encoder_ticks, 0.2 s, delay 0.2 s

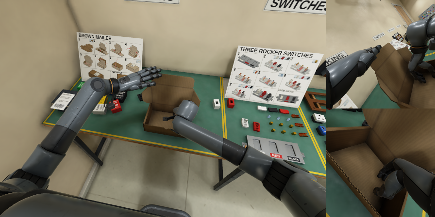R joints 37 22 -64 84 19 -65 55, 555 12 842, -14 -6 -99, 96 25 -15, 32, tips 17 22 124, 26 70 125, 6 71 125, -15 72 121. L joints 6 35 -5 109 83 -48 -44, 589 172 1027, 38 -47 -80, -50 62 -60, 28, tips 60 -103 74, 33 -142 97, 6 -153 102, -22 -144 97. Torso joints 766. Base. Head 10 52. Camera 122 13 1514, 61 11 -79, 17 -98 0
2468,2297,1316,3006,2264,1313,2674,32,17,22,124,26,70,125,6,71,125,-15,72,121,2119,2447,1987,3293,2991,1506,1542,28,60,-103,74,33,-142,97,6,-153,102,-22,-144,97,766,0,0,2048,2162,2639

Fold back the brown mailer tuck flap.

2470,2287,1308,2981,2275,1310,2669,36,16,22,123,27,76,126,6,71,125,-15,72,121,2209,2394,1893,3244,2876,1554,1623,27,59,-103,74,34,-142,97,6,-153,102,-22,-144,98,765,0,0,2048,2162,2639
